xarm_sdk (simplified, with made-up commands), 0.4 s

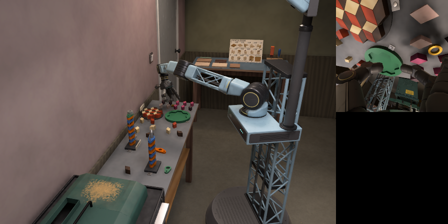R 498 -652 92, -14 42 -90, -55 -79 -28, 41, tips 0 -33 158, 30 124 157, 0 31 160, -30 125 157. Base. Camera 708 1483 1017, -8 -90 -43, -99 10 -2
arm.set_servo_cartesian([497.7, -652.4, 91.6, -162.5, 19.8, -28.8])
arm.set_gripper_position(230)
arm.move_thumb(0.0, -33.5, 157.7)
arm.move_index(30.3, 124.5, 156.8)
arm.move_middle(0.0, 31.1, 160.3)
arm.move_ring(-30.3, 124.6, 156.7)
base.move(0.0, 0.0, 0.0)

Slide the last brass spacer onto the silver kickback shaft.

arm.set_servo_cartesian([471.7, -714.9, 72.5, -176.4, 8.9, -23.1])
arm.move_thumb(0.0, -34.1, 157.8)
arm.move_index(30.3, 124.2, 157.5)
arm.move_middle(0.0, 31.0, 160.2)
arm.move_ring(-30.3, 124.3, 157.0)
